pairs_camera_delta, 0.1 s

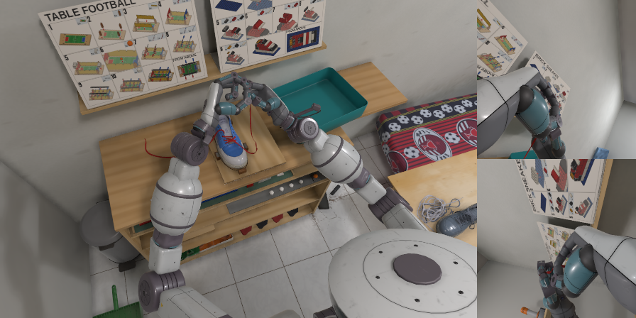R 25 -203 918, -70 -2 -71, -46 -75 47, 0, tips 24 49 133, 28 64 135, 9 56 79. L 33 -208 886, 92 -31 26, 31 95 2, 0, tips 25 -49 133, 28 -65 136, 8 -55 79. Base. Camera 1826, 0 -54 -84

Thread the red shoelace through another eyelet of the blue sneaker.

R: position x=+2 y=-1 z=-1 rotation rx=+4.2 ry=+5.1 rz=-4.7 thumb thumb_x=+1 thumb_y=+9 thumb_z=-5 index index_x=+2 index_y=-10 index_z=-6 middle middle_x=+0 middle_y=+0 middle_z=+0 | L: position x=-1 y=-3 z=-2 rotation rx=-12.8 ry=-3.4 rz=-1.5 thumb thumb_x=+1 thumb_y=-10 thumb_z=-6 index index_x=+2 index_y=+11 index_z=-7 middle middle_x=+0 middle_y=+1 middle_z=+0 | base forward=+0 left=+0 turn_left=+0.0
